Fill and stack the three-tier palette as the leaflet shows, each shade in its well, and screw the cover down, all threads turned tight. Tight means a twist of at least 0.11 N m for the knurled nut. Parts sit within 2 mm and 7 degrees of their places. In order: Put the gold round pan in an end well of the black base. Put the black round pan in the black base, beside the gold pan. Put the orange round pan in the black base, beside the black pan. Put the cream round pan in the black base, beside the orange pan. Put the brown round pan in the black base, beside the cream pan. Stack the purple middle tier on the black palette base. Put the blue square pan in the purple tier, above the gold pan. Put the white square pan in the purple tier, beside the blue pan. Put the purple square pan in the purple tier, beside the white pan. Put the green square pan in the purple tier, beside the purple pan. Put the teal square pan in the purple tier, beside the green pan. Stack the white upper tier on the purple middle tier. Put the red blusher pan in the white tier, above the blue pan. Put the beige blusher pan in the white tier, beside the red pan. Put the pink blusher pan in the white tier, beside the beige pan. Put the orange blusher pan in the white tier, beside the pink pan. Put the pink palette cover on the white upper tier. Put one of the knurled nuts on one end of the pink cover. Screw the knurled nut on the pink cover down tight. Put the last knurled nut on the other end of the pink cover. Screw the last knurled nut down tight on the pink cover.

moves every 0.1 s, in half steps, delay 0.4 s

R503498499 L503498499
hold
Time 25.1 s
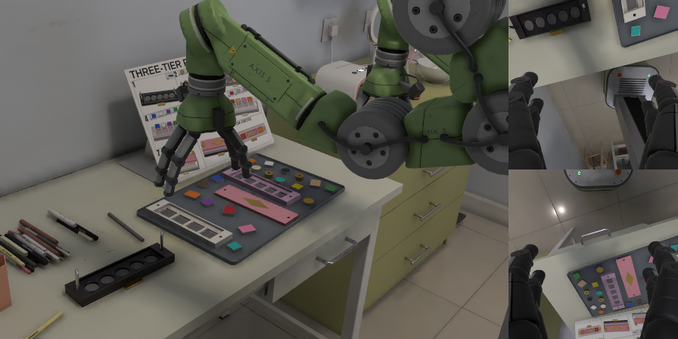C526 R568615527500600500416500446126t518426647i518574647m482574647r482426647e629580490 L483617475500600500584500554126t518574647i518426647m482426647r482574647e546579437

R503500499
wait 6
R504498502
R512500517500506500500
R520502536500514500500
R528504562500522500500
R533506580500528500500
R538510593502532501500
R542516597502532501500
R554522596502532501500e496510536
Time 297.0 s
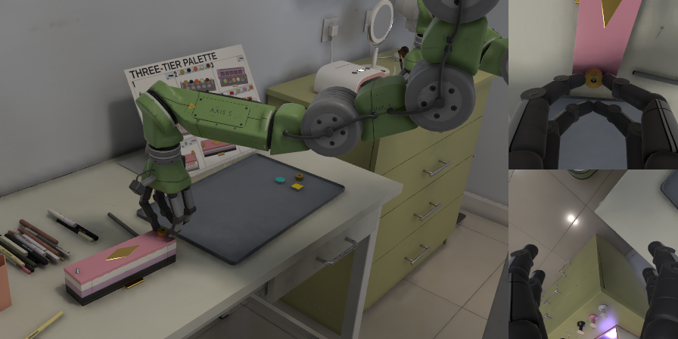C526 R608625605500600500400500499126t518426647i518574647m482574647r482426647e644577538 L465658501504600505416501555018t519517646i518483646m482494643r482507643e536589476

L486498496499388502500t500503500m500489503r500511503
L487498494500386500500i500498500m500490503r500510503
L489498490502386501500m500493502r500507502
L490498489501386503500
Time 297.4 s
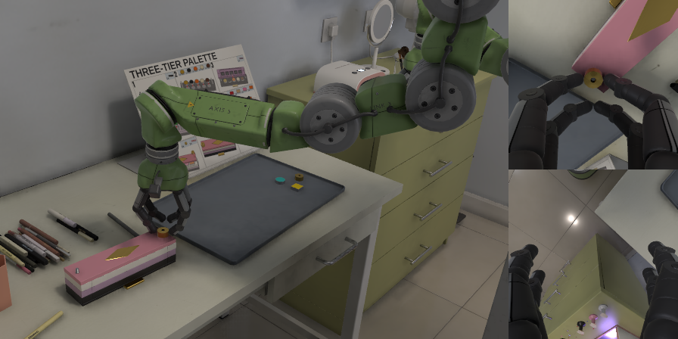C526 R608625605500600500400500499126t518426647i518574647m482574647r482426647e644577538 L462658502501600507400501498024t519520646i518480647m482491643r482510643e536587476

L493498486500388500500
L496498485500388500500
L499498484500386500500m500499500
L503498484500386500500
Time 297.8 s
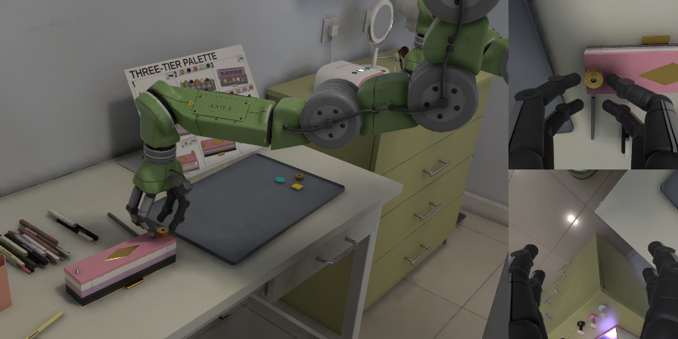C526 R608625605500600500400500499126t518426647i518574647m482574647r482426647e644577538 L459658500495600505434500425029t519522646i518477647m482480646r482521646e536586476

L508498484500388500500
L509498485500388500500
L510498487500386500500
L514498489500386500500
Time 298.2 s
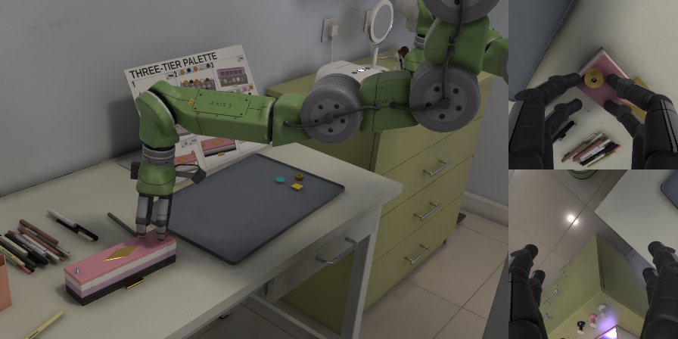C526 R608625605500600500400500499126t518426647i518574647m482574647r482426647e644577538 L458658497493600500509500400029t519522646i518477647m482478646r482522646e535583476

L515498492500388500500
L518500495500388500500
L517498497500386500500e497494501
L517498501500386500500e499500502
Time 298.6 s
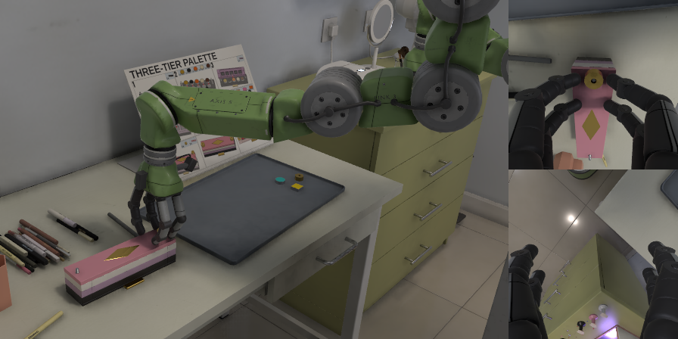C526 R608625605500600500400500499126t518426647i518574647m482574647r482426647e644577538 L460658494496600494585500447029t519522646i518477647m482478646r482522646e535580476

L518498504500388500500e497498501
L514498507500400500500e497500501
L511498505500418500500e499502502
L507498503500452500500e498502499
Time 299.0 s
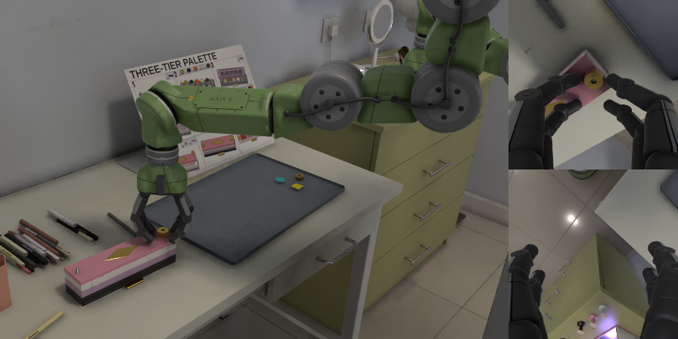C526 R608625605500600500400500499126t518426647i518574647m482574647r482426647e644577538 L463658493501600493597500526029t519522646i518477647m482478646r482522646e535578476

L504498502500482500500e498500499
hold
hold
Lt500498500i500503500m500503500r500498500
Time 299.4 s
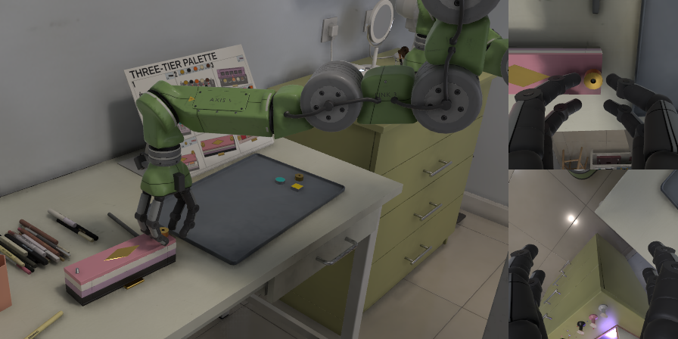C526 R608625605500600500400500499126t518426647i518574647m482574647r482426647e644577538 L465658494505600495568500573029t519522646i518477647m482478646r482522646e535578476

L502498496500502500500t500495500i500505500m500505500r500496500
Li500505500r500496500
L504498497500504500500t500495500i500505500m500505500r500496500
L503498499500508500500t500498500i500505500m500505500r500496500
L501498498500512500500t500497499i500505498m500504499r500496499
